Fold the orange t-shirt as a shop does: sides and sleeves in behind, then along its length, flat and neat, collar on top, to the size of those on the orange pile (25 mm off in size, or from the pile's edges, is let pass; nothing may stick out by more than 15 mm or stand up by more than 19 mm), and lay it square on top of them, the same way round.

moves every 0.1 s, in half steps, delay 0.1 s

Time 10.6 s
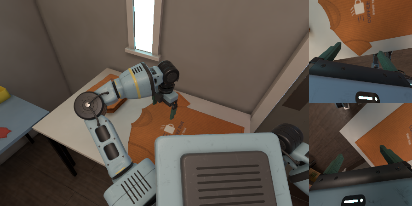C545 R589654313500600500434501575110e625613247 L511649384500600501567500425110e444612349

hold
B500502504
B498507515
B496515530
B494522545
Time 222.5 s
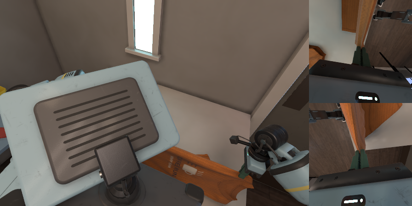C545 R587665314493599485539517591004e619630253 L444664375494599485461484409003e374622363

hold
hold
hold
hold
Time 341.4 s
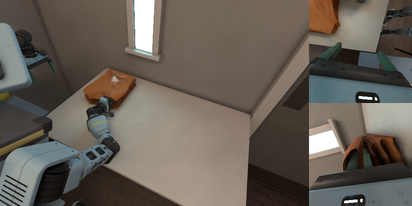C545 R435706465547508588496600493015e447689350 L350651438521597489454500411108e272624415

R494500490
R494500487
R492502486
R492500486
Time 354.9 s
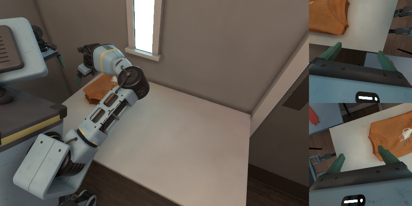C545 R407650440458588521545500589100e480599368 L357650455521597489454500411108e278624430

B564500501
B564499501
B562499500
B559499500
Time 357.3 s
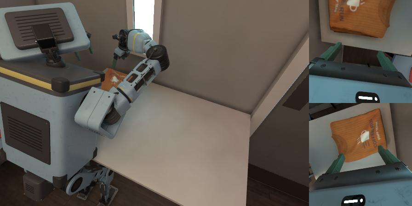C545 R442658495467593516543500590100e503603422 L379660516516598491457499410108e304627486

R549536519495496488500 L509538533503496506500
R550538517495496488500 L508540534503496506497
R548540516494498487500 L509542533503496506500
R545540514495496485500 L508542530e519508506
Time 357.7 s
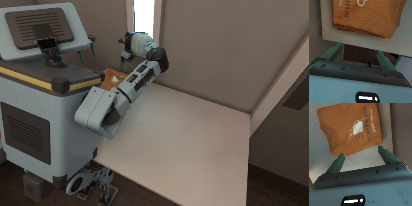C545 R453666499475596511540500592100e503607424 L381669524512599494459499409105e309629488

R540544514496496486500e489508512 L508542527502498504500
R537544512495498488500e489512515 L506542526503496506500
R535542511494498487500e487514515 L505544524503496506500
R532546509494496487500 L505546519503496506497
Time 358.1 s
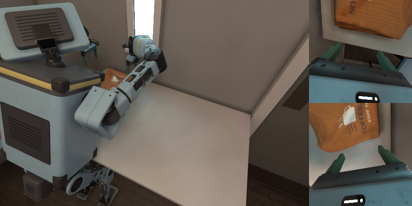C545 R461675502484598507538500592100e501610427 L383678530508600495461499408105e314631489

R525546509496496486500 L505546516504496505500
R521546507496496486500 L503542515504496505500
R516546504494496487500 L502546513503496506500
R513548501494498487500 L501546510503496506500
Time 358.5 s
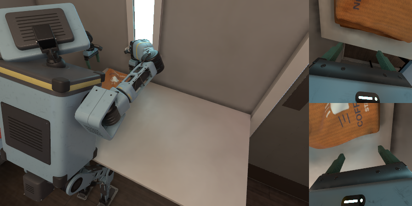C545 R467685504494600502535500594100e497614431 L383688533504600498464499407102e318636490

R506550501496498491500 L502546505502498505500
R504550500498498495500 L501546503502498504497
R500552500 L502548501502498501497
R500554500 L501548498e504516498
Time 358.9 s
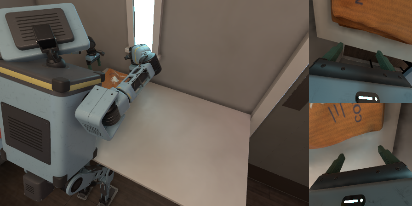C545 R468696504500600499533501594100e494619434 L383698534500600500466500406099e320640490

R499554502 L503546499e505514498
R499552502 L503544499e505516498
R498552499 L501544498
R499542502 L503538499
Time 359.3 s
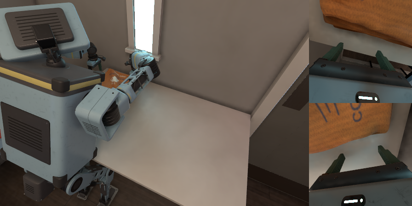C545 R468708504500600499533501594100e493626435 L384708534500600500466500406099e322644490

R498540499 L504536498
R498536499 L503530499
R496530502 L503526499
R494526503 L504522498
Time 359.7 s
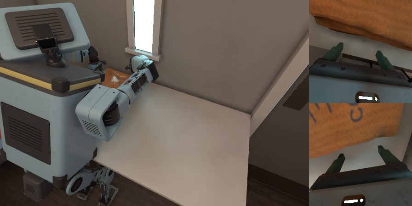C545 R468716504500600500533500594100e492631436 L384716534500600500466500406099e323648489

R495522502 L504520498
R495516502 L503516499
R497510501 L503508499
hold
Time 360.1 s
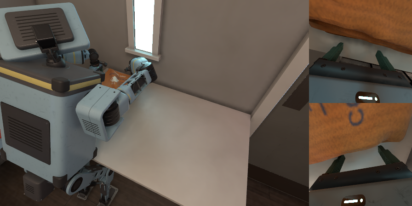C545 R466720504500600500533500594100e490635437 L385719534500600500466500406099e324650489

R500500500 L500500500
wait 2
R497498501 L502500501
R496500502500502500500 L503500499
R495500502 L505500498
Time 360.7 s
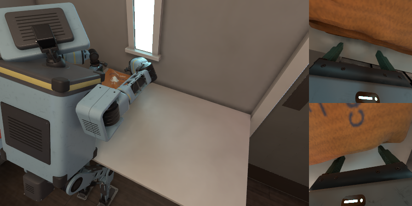C545 R466720504500600500533500594100e490635437 L385720534500600500466500406099e324650489

R493500501 L506500497
R492500502501500498500 L506500497
R492500502 L508500498
R495500502 L505502498
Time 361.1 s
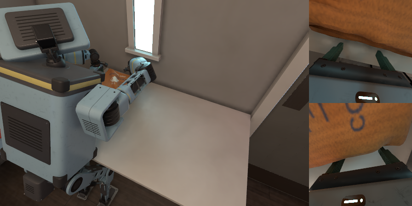C545 R464721505500600500534500594100e489635438 L387720533500600500466500406099e325650489

R496500502 L504502498
R497500501 L503500499
hold
hold
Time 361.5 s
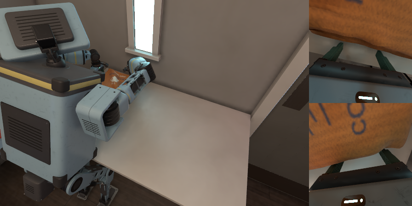C545 R463721505500600500534500594100e488635438 L388720533500600500466500406099e326650489

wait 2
R497500501 L501500498
R496500502 L504500498
R495500502 L505500498
R495500502
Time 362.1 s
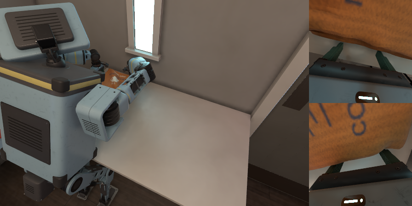C545 R463720505500600500534500594100e488635438 L388720533500600500466500406099e326650489

L503500499
R496500502 L504500498
R495500502 L505500498
R495500502 L505500498
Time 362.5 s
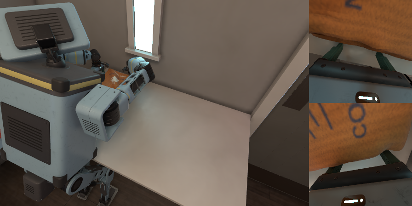C545 R462720505501600500534500594100e487635439 L389720532500600500466500406099e327650489

R495500502
L504500498
hold
hold
hold
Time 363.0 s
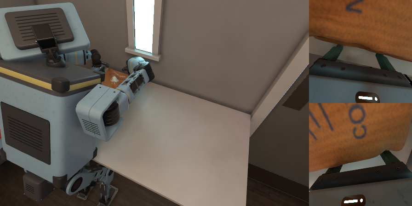C545 R462720506501600500535500594100e486635439 L389720532500600500466500406099e327650489

R497500498 L505500498
R498500496500500500500 L506500497500502500500
R498500495
R498500492500502500500 L506500494501502498500
R499500490 L507500492501504498500
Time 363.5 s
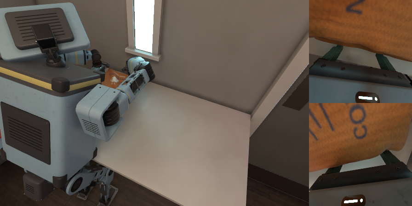C545 R462720505501600500535499594101e487635439 L390720532499600500466500406099e328650489

R498500487499502502500 L507500492
R499502486499502502500 L509500492500504500500
R499500486500504500500 L508500491500504500500
R497500485500504500500 L508500491499504497500
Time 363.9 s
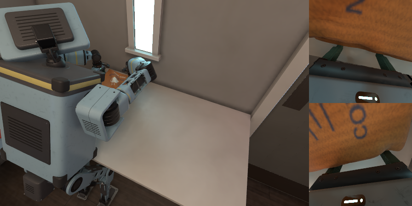C545 R462720502501600500537500593100e489634438 L390720531499600500463500407099e327650489

R497500485499504502500 L508500491499504497500
R497500485499504502500 L509500492500504500500
R497500485500504500500 L509500492500506500500
R497500485500504500500 L509500489
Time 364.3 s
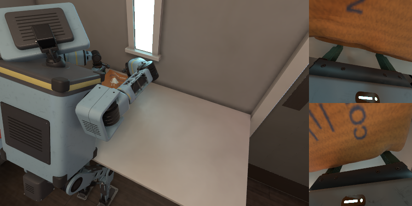C545 R462720499501600500540500592100e492632436 L391720530499600500461500408099e327651489

R497500485499504502497 L509500489499504497500
R497500485501504503496 L509500489499504497500
R499500486502504501500 L509500489500506500500
R499500486500506500503 L509500489
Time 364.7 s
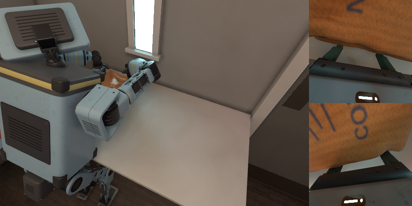C545 R462720495501600500542500591096e494631435 L392720528500600500459500409099e327651489

R498500487 L508500491498504499500
R497500489 L508500491499504497500
R497502489499504502500 L507500492499504497500
R498500492 L508500493
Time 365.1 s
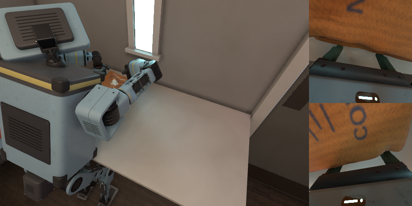C545 R462720492501600500544500590099e496629434 L393720527499600500457500410099e327651489

R498500495502502501500 L507500492500504500500
R498500495 L506500494
hold
hold
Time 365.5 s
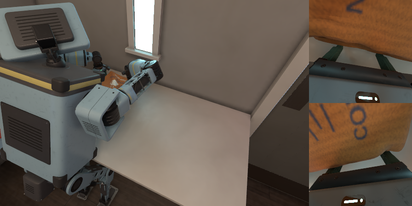C545 R462720491501600500545499589099e497629433 L393720526499600501455500411099e327651489

hold
R500500500 L503500499
R503500499 L500498500
R506500497 L497498501
R509500496 L495498502
R509498496 L492498502
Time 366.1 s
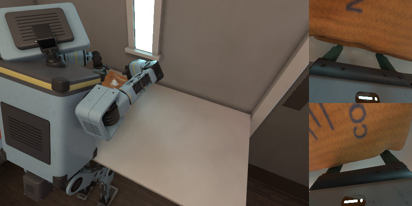C545 R462720491500600500545500589099e498629432 L393720526499600500455500411099e327651489

R509496496500500500497 L492496502
R508492498 L494494503
R508490498500500500493 L496492502500500500493
R506484497 L496484500
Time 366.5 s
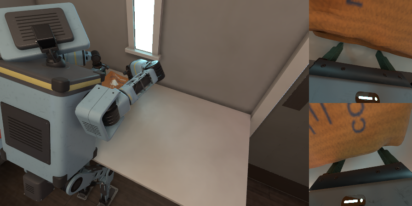C545 R464719490500600500545499589092e499628431 L391718527500600500455500411098e326650489

R506478497500500500495 L494476499500500500494
R505470498 L495470497
R505464498498500499494 L494466494500500500494
R504462498 L495464493
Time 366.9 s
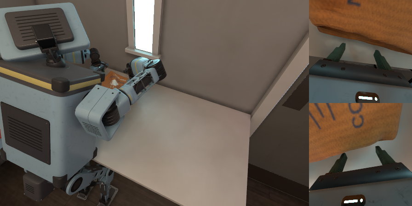C545 R465714489500600500545499589081e501625430 L390713526500600500455500411081e324648489

R501466498499500502485 L496466491498500499485
R497468501503502506500 L497466485498500496500
R493470505506502510484 L498468478496500495485
R486472508505500512500 L502468471496500495500
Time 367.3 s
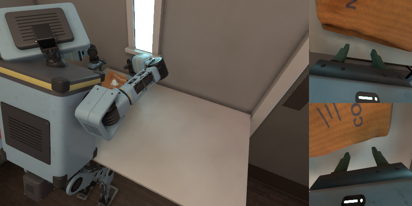C545 R465706489497600502546500589059e503621428 L390705524502600499455500411058e321645489

R480472511505500512484 L506470465497500494484
R477476512506500513500 L508474458497500494500e480488498
R474480513506500513488 L510480455495502493488e485490498
R472488514504500509500 L511488456
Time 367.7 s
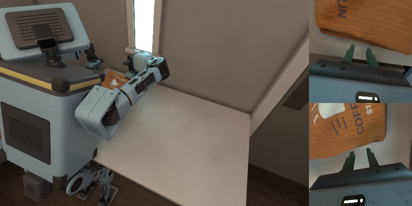C545 R461701492488599506546500589029e505620426 L391699515506600497455500411029e316643489

R470496517503500506492 L512496454498500496491
R464504519 L514504451
R460506521502500501492e467500525 L515506449498500499493
R459510523500500500500 L518508448
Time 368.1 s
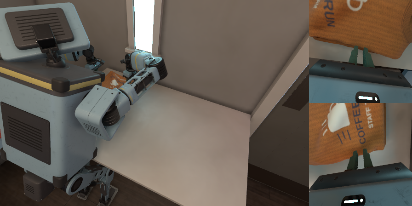C545 R454700496484598508546501589010e502621429 L394699505509600496454500411010e314644488

R462510522500500500493 L518510453500500500492
R468512516 L515514462
R477510512 L508512474
R487512506 L504512484
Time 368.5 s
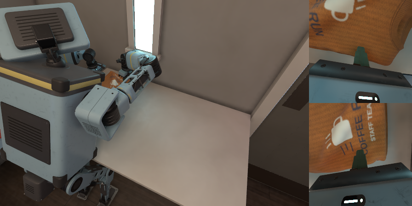C545 R446702500484598508546500589000e495623434 L398701496509600496454500411000e316645488

R492512502 L504512493
R496514502 L502512497
R496514502 L501512498
R497514501 L501512498
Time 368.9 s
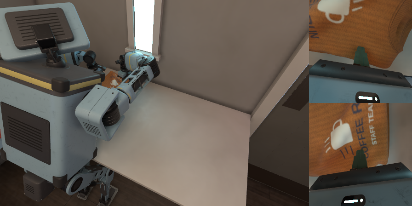C545 R444705501484598508546500589000e493625435 L398704494509600496454500411000e317647488

R497512501 L501510498
R499510502 L501508498
R500508500 L500508500
R500506500 L500504500
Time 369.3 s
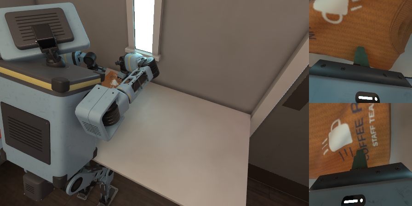C545 R444708501484598508546500589000e492626436 L398706494509600496454500411000e317648488

hold
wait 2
L500500500
L500502500
R500502500
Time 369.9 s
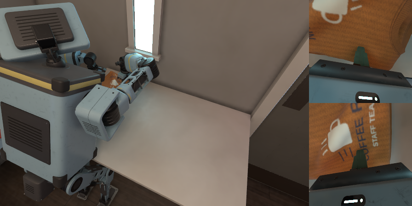C545 R444708501484598508546500589000e492627436 L398706494509600496454500411000e317648488

R500504500 L500504500
R500504500
L500504500
R500502500
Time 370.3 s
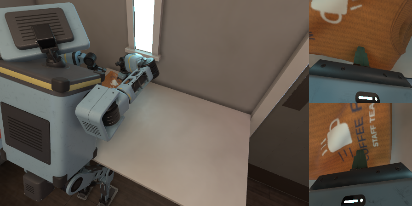C545 R444709501484598508546500589000e492627436 L398707494509600496454500411000e317649488

R500504500 L500502500
R499504502 L500502500
R501504503 L500504500
L497504501
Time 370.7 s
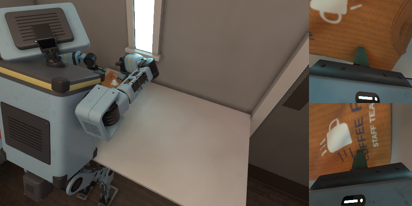C545 R444709501484598508546500589000e492627436 L398707494509600496454500411000e317649488

R502502504 L496504502
R503502506 L495502504
L494502503
R502502504 L494502503
